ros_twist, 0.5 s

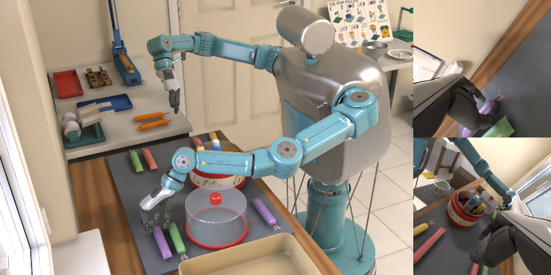R 568 -187 209, 1 0 -100, 12 99 0, 16, tips 15 25 124, 16 69 126, 6 44 74. L 775 202 42, 1 18 -98, -100 5 0, 19, tips 15 -23 124, 15 -70 125, 6 -44 75. Base. Camera 1002 1188 928, -32 -80 -51, -92 40 -4

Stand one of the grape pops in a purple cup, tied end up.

right_twist: {linear: {x: 0.000, y: 0.000, z: 0.000}, angular: {x: 0.00, y: 0.00, z: 0.00}}
right_gripper: {position: 0.016}
right_thumb: {thumb_x: 0.000, thumb_y: 0.000, thumb_z: 0.000}
right_index: {index_x: 0.000, index_y: 0.000, index_z: 0.000}
right_middle: {middle_x: 0.000, middle_y: 0.000, middle_z: 0.000}
left_twist: {linear: {x: 0.000, y: 0.000, z: -0.017}, angular: {x: -0.01, y: 0.00, z: -0.01}}
left_gripper: {position: 0.018}
left_thumb: {thumb_x: 0.002, thumb_y: -0.004, thumb_z: -0.001}
left_index: {index_x: 0.001, index_y: 0.006, index_z: 0.000}
left_middle: {middle_x: 0.000, middle_y: 0.000, middle_z: 0.000}
cmd_vel: {linear: {x: 0.000, y: 0.000}, angular: {z: 0.000}}
